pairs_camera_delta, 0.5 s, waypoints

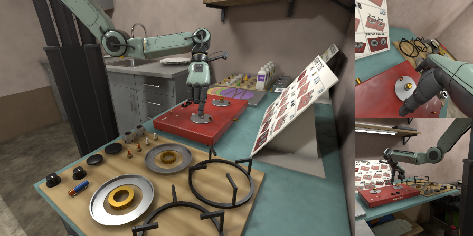R 97 -48 713, 5 90 43, -23 43 -87, 82, tips 20 -13 148, 20 124 149, 8 52 93, -14 49 79. Base. Camera 373, -4 -90 -43

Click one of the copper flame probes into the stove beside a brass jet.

position x=-17 y=+3 z=-11 rotation rx=-0.2 ry=-4.1 rz=-1.9 grip=-14 thumb thumb_x=+0 thumb_y=+10 thumb_z=+1 index index_x=-1 index_y=-11 index_z=+1 middle middle_x=+0 middle_y=+0 middle_z=-3 ring ring_x=+0 ring_y=+0 ring_z=-1 | base forward=+0 left=+0 turn_left=+0.0
